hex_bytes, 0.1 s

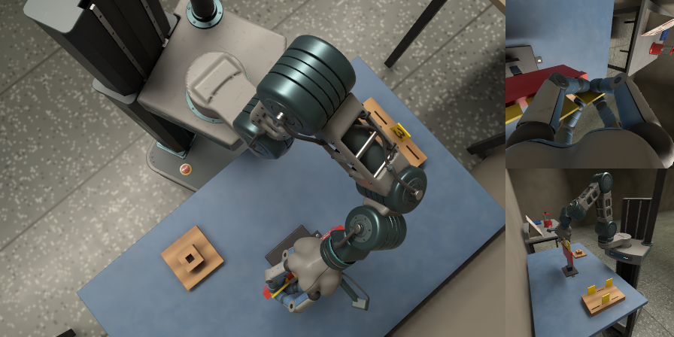R 44 827 -117, -53 72 -45, -85 -49 21, 6, tips 0 -12 155, 12 0 156, 0 12 155, -12 0 155. Base. Camera 1090, -1 99 15, 100 1 0

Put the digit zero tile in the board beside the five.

800800800800800800EDC8007E580381B80080380081B8037E5800803800800800
